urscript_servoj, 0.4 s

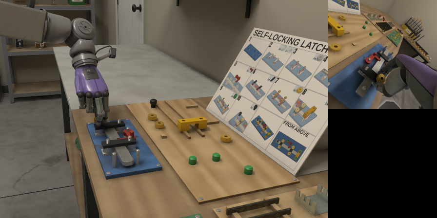R joints -80 76 119 -36 -84 107, 258 551 48, 0 1 -100, 94 -35 -1, 18, tips 15 30 122, 24 63 123, 7 65 122, -8 29 64, -17 31 56. Torso joints 705. Base. Camera 920 86 376, -64 68 -35, 72 69 3
servoj([-1.3982, 1.3199, 0.119, -0.6322, -1.4687, 1.8710])
rq_move(205)
set_thumb([0.015, 0.030, 0.122])
set_index([0.024, 0.063, 0.123])
set_middle([0.007, 0.065, 0.122])
set_ring([-0.008, 0.029, 0.064])
set_little([-0.017, 0.031, 0.056])
set_torso([0.705])
set_base([0.000, 0.000, 0.0000])

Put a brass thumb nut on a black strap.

servoj([-1.3302, 1.3513, 0.203, -0.3484, -1.8948, 2.5415])
rq_move(245)
set_thumb([0.015, 0.043, 0.118])
set_index([0.022, 0.057, 0.121])
set_middle([0.006, 0.057, 0.119])
set_ring([-0.008, 0.029, 0.063])
set_little([-0.016, 0.031, 0.057])
set_base([0.000, 0.000, 0.0001])
